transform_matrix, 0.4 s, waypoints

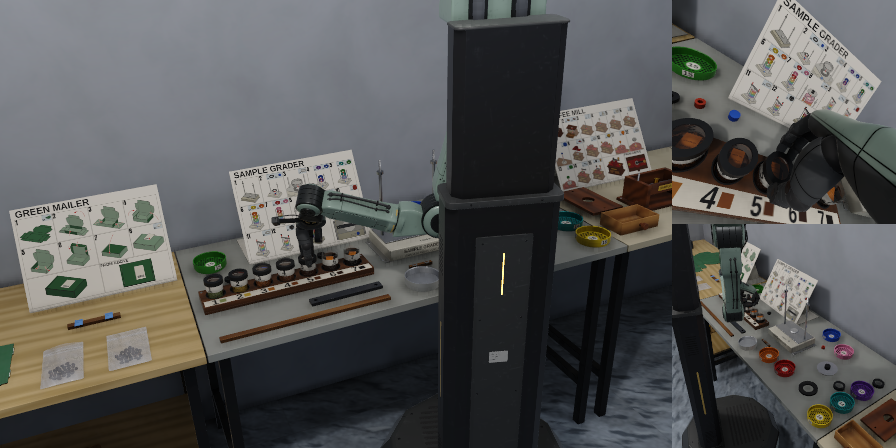R 235 453 79, 1 0 -100, 100 3 1, 47, tips 18 22 148, 32 88 150, 8 87 150, -14 52 67. Base. Camera -1434 398 957, 91 -2 -42, -5 -100 -6
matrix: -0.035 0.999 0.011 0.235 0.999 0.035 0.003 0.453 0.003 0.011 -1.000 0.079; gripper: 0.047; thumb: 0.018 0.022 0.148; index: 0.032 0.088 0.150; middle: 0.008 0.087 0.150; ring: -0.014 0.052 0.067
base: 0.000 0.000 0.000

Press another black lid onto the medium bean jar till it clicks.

matrix: -0.035 0.999 0.009 0.235 0.999 0.035 0.000 0.453 0.000 0.009 -1.000 0.075; gripper: 0.032; thumb: 0.022 0.041 0.145; index: 0.029 0.078 0.149; middle: 0.007 0.078 0.148; ring: -0.014 0.052 0.068
